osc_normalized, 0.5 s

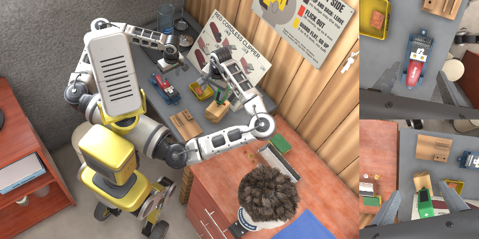R 380 -181 280, 0 0 -100, 9 100 0, 72. L 443 60 149, 0 0 -100, -91 41 0, 68. Base. Camera -422 -445 1383, 47 24 -85, 52 -85 5

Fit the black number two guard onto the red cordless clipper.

done
